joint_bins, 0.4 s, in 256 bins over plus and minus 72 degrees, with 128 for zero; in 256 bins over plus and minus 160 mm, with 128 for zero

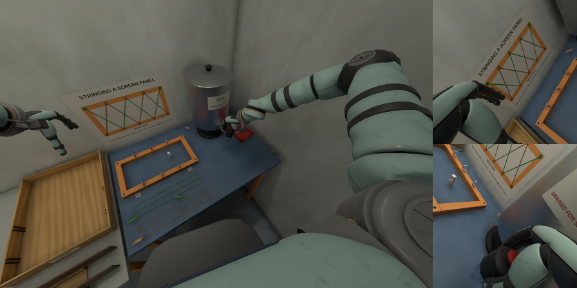R joints 93 61 -123 94 -117 12 -138, 536 -237 155, 0 0 -100, 86 52 0, 41, tips 14 12 105, 20 66 105, 6 65 105. L joints 58 83 -41 121 94 -89 80, 469 292 356, 0 0 -100, -100 0 0, 81, tips 13 10 103, 18 -89 104, 3 -90 105. Torso joints 327. Head -17 49. Camera 93 -22 670, 59 -20 -78, -30 -95 2

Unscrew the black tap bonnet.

113 129 155 139 71 188 182 156 127 126 128 128 131 128 128 132 128 127 128 128 128 128 129 128 255 128 128 128 128 128 128 128 128 128 129 128 128
